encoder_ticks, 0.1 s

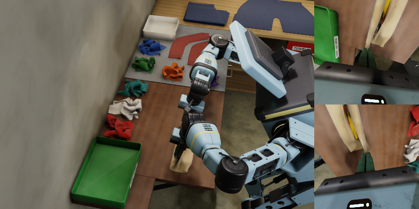R joints 131 11 -95 99 -95 85 -2, 499 16 118, 24 0 -97, 97 0 24, 2. L joints 141 52 -108 119 -93 76 -23, 500 233 117, 25 0 -97, -97 0 -25, 2. Torso joints 353. Base. Camera 399 1349 1387, 13 -74 -67, -98 -20 3
3536,2178,967,3170,972,3013,2021,2,3653,2638,818,3403,985,2918,1787,2,353,0,0,2048

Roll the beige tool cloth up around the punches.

3541,2182,959,3240,943,3014,2089,3,3659,2665,807,3477,945,2912,1840,3,353,0,0,2048
